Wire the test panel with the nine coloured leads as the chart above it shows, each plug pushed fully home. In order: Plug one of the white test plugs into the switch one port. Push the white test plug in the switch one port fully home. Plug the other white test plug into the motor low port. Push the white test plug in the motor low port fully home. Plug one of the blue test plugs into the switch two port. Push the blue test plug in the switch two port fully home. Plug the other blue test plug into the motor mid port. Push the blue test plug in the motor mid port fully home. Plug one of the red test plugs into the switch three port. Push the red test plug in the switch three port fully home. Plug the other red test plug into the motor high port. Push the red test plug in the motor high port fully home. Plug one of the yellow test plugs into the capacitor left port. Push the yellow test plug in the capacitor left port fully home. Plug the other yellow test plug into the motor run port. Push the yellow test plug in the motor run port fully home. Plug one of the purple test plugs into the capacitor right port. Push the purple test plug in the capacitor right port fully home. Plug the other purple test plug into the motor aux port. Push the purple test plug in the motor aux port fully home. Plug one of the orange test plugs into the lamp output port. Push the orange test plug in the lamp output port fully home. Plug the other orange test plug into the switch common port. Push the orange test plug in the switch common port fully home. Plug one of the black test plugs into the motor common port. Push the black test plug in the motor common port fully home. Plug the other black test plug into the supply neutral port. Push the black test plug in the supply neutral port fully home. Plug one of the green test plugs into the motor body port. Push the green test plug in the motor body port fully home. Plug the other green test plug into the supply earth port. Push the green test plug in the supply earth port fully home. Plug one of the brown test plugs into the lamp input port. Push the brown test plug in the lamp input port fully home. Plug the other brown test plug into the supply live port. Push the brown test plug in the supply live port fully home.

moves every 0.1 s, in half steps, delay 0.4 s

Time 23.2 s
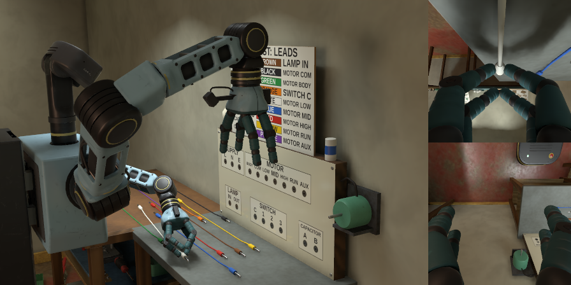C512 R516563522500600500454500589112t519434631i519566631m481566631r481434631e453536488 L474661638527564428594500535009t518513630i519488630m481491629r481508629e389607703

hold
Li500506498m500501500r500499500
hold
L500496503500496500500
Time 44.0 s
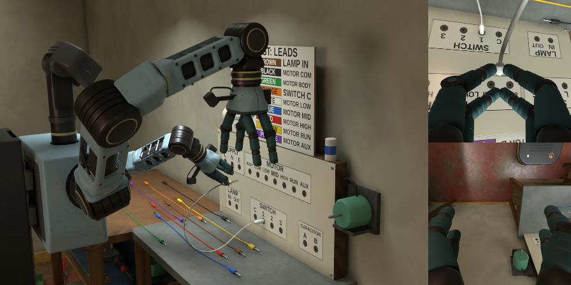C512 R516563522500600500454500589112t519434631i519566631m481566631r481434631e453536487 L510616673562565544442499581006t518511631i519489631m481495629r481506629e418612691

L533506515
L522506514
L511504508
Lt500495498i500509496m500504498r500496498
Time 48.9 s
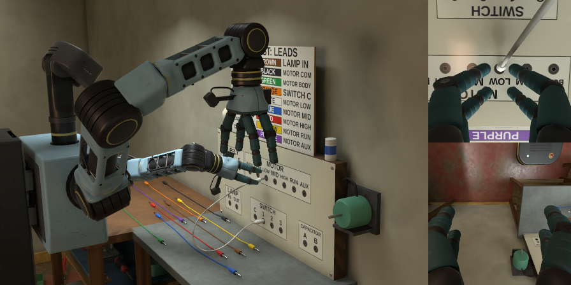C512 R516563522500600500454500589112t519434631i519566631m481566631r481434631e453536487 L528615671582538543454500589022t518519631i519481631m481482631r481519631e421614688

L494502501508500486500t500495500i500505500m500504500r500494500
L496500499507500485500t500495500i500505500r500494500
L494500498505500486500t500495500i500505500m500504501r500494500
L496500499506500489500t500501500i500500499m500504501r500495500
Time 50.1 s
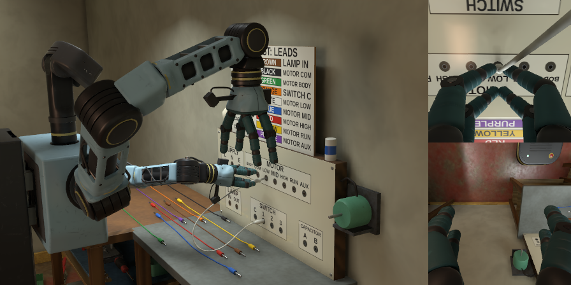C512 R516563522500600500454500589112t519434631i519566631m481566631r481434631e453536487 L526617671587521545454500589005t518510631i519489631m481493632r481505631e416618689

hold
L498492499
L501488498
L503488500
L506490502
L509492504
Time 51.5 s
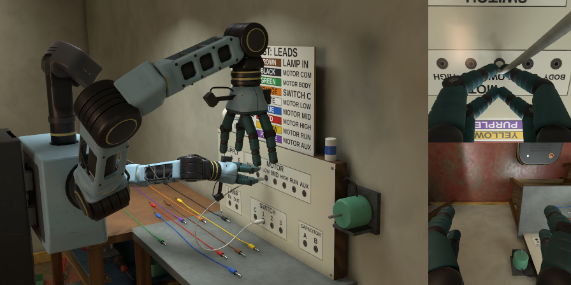C512 R516563522500600500454500589112t519434631i519566631m481566631r481434631e453536488 L529615672587522545454499589001t518508630i519491630m481494630r481504630e419617688

L525500514
hold
L511498508t500476485i500536474m500533474
L504500505t500483490i500527483m500524483r500475482
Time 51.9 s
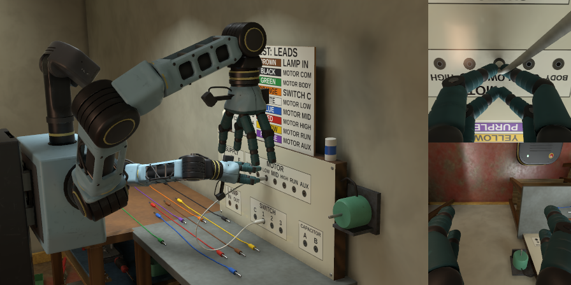C512 R515562521500600500454500589112t519434631i519566631m481566631r481434631e454536488 L531615673587522545454500589001t518508630i519491630m481494630r481504630e420617688

L499500502t500498498i500508496m500504496r500497496
L494500501t500510501i500492500m500489500r500513500
L493500500t500511502i500490501m500487501r500515501
L493498500t500511502i500489502m500489502
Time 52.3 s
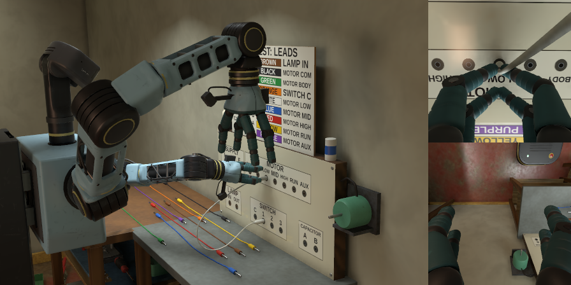C512 R515562521500600500454500589112t519434631i519566631m481566631r481434631e454536488 L532615673587522545454500589001t518508630i519491630m481494630r481504630e420617687

Lt500505501i500493501
Lt500501500i500498500
Lt500499500
hold
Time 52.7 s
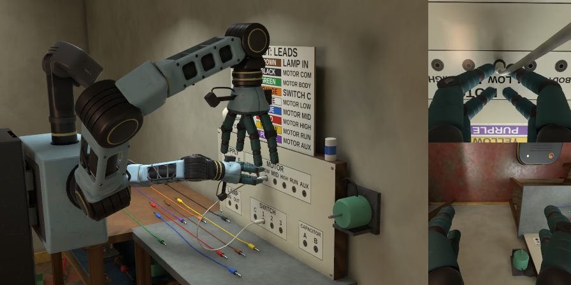C512 R516563522500600500454500589112t519434631i519566631m481566631r481434631e454536488 L532615673587521545454500589017t518517631i519484630m481485630r481515630e420617688

Lt500499500
L496498499
L490498497
L480492493499500502500
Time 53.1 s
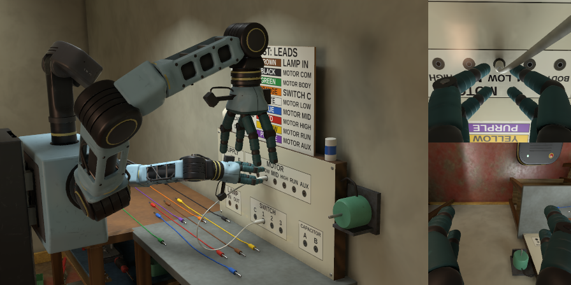C512 R516563522500600500454500589112t519434631i519566631m481566631r481434631e453536487 L531615673587521545454500589023t518520631i519480631m481482631r481519631e419617688

L467484485497500508500
L453476476493504515500e492482517
L440468469490510523500e489472524
L437472464489524527500
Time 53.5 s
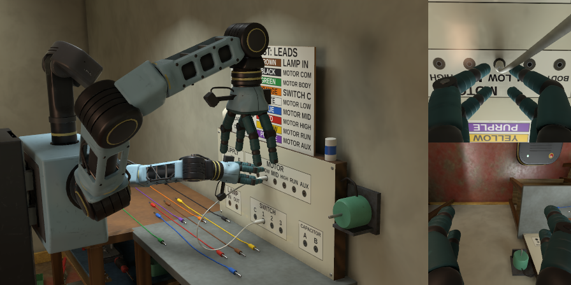C512 R516563522500600500454500589112t519434631i519566631m481566631r481434631e453536487 L531615673587521545454500589023t518519631i519480631m481481631r481519631e419618688

L438482460490542530500
L444500458492560527500
L450516457495572524500
L456536456497582520500
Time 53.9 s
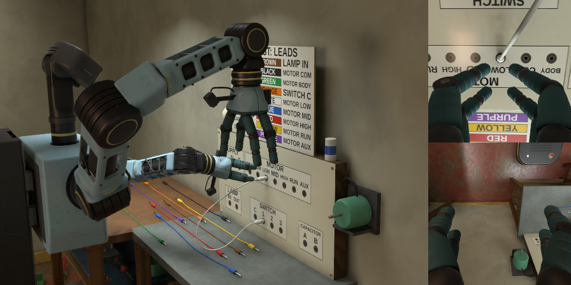C512 R516563522500600500454500589112t519434631i519566631m481566631r481434631e453536487 L523611669586530541457500590023t518519631i519480631m481481631r481519631e418616690

L458554456498586519500
L460574454499586517500
L460588454502586517500
L461598455503586515500
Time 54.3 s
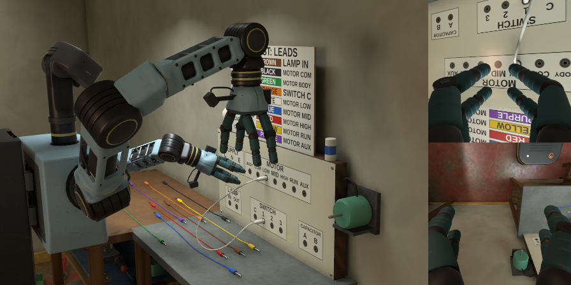C512 R516563522500600500454500589112t519434631i519566631m481566631r481434631e453536488 L515612661589545511489499599022t518519631i519481631m481481631r481519631e409611697

L461602455506586515500
L464604455506584512500
L465604453507580510500
L470600454507570508500
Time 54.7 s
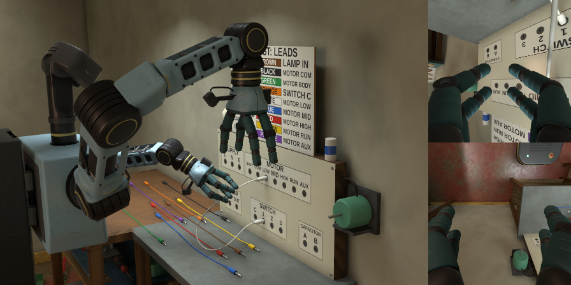C512 R516563522500600500454500589112t519434631i519566631m481566631r481434631e453536488 L508626652578555470537499593022t518519631i519481631m481481631r481519631e398607702

L480590460505552506500
L489576469505534504500
L496556479
L497536488
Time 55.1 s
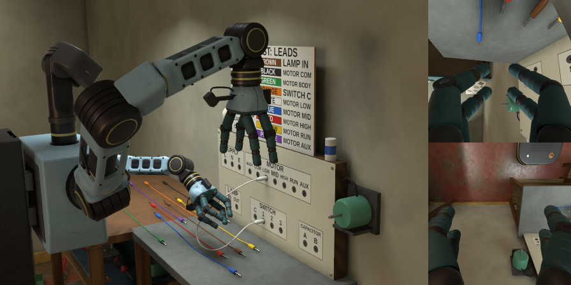C512 R516563522500600500454500589112t519434631i519566631m481566631r481434631e453536488 L502643644552562441575500566022t518519631i519481631m481481631r481519631e400610700

hold
hold
hold
hold
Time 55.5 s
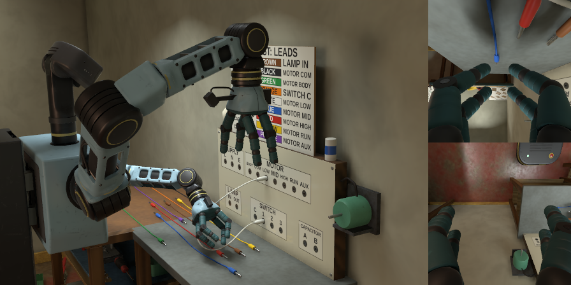C512 R516563522500600500454500589112t519434631i519566631m481566631r481434631e453536488 L500656639539564434586500550022t518519631i519481631m481481631r481519631e405616696

B500499500
B499491500
B497479500
B496471500
B497473500
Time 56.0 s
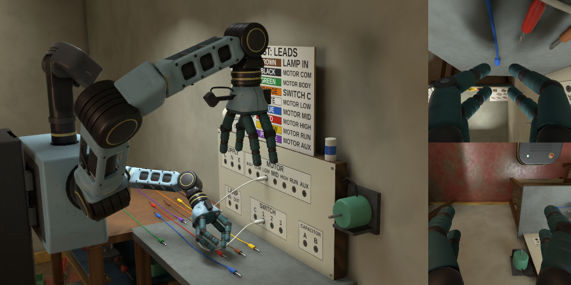C512 R516563522500600500454500589112t519434631i519566631m481566631r481434631e453536488 L500657638539564434586500550022t518519631i519481631m481481631r481519631e405617696

B498485500
hold
hold
hold
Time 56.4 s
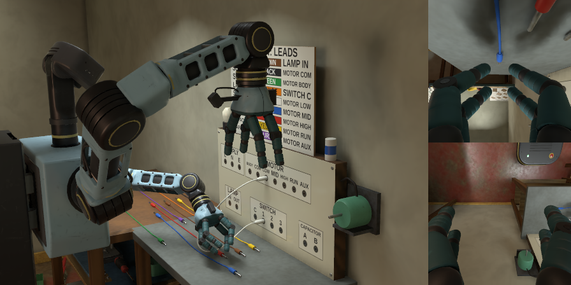C512 R519563513500600500454500589112t519434631i519566631m481566631r481434631e456536480 L503657630539564434586500550022t518519631i519481631m481481631r481519631e408617688

hold
hold
hold
hold
